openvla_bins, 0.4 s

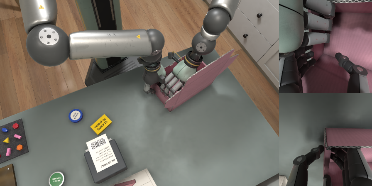R 68 -17 890, 14 53 83, 76 -60 26, 7, tips 0 -12 144, 23 16 145, 0 13 147, -23 9 146. L 139 -12 843, -31 65 69, 74 -29 60, 54, tips 0 35 145, 23 -40 147, 0 -37 146, -23 -32 146. Base. Camera 835, 0 -42 -91

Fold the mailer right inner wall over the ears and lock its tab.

129 127 125 128 128 128 19 128 125 128 128 128 128 128 129 128 128 132 129 125 127 120 128 128 128 85 128 122 128 128 114 129 128 122 128 128 133 128 128 128 128
